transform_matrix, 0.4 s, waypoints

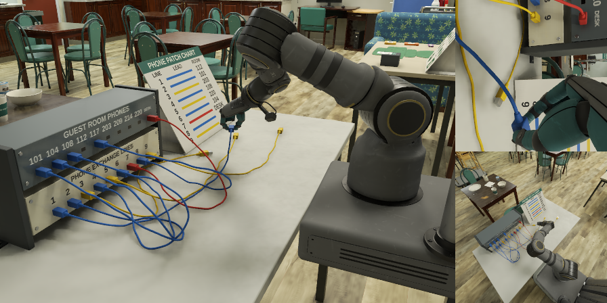R 485 -245 918, 23 -50 -84, 91 42 0, 3, tips 13 29 105, 13 52 105, 6 37 53. Base. Camera 48 768 1312, 37 -84 -39, -91 -40 0
matrix: -0.350 0.909 0.227 0.485 0.760 0.417 -0.498 -0.245 -0.548 -0.002 -0.837 0.918; gripper: 0.003; thumb: 0.013 0.029 0.105; index: 0.013 0.052 0.105; middle: 0.006 0.037 0.053
base: 0.000 0.000 0.000

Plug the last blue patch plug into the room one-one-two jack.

matrix: -0.637 0.644 0.423 0.511 0.540 0.765 -0.351 -0.095 -0.550 0.005 -0.835 0.962; gripper: 0.000; thumb: 0.014 0.039 0.101; index: 0.015 0.042 0.102
